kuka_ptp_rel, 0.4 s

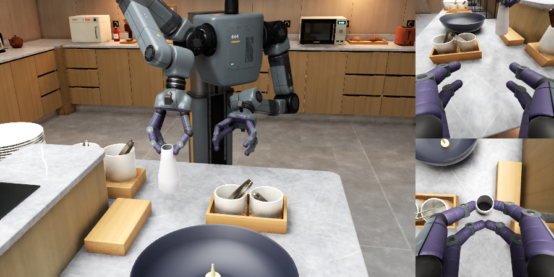R joints 1 132 -29 106 -72 46 -43, 516 -592 219, 23 -29 -93, -66 -75 8, 28, tips 22 -24 175, 22 24 175, -22 8 170, -22 -8 170. L joints 7 15 -72 120 -10 -47 114, 419 -283 123, 48 -76 -44, -85 -53 1, 99, tips 22 59 176, 22 -59 176, -22 -59 176, -22 59 176. Torso joints 699. Camera 1478 -1106 666, -77 52 -36, 57 82 -2

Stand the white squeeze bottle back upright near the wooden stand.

R: PTP_REL {A1 -10.17, A2 -1.04, A3 8.94, A4 -6.78, A5 -9.66, A6 7.93, A7 28.61}
R: GRIP(13.6)
L: PTP_REL {A1 0.02, A2 -0.10, A3 -0.05, A4 -0.02, A5 -0.05, A6 -0.12, A7 -0.01}
L: GRIP(99.8)
